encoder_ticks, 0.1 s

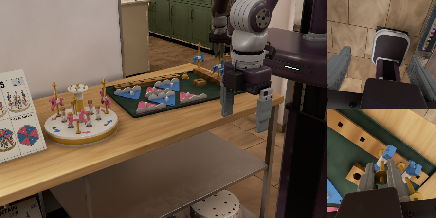R joints 123 70 7 58 -6 36 24, -259 -654 954, -14 -10 -99, -61 79 0, 21. L joints -3 18 28 97 0 38 3, 438 167 1108, 0 0 -100, 0 -100 0, 94. Torso joints 864. Base. Camera 1020 697 1466, -52 -75 -40, -82 58 -2
3450,2843,2132,2708,1982,2454,2318,21,2014,2252,2363,3149,2047,2477,2083,94,864,0,0,2048

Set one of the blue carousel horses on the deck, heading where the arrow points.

3450,2823,2133,2721,1983,2459,2317,12,2014,2253,2363,3149,2048,2477,2082,94,864,0,0,2048
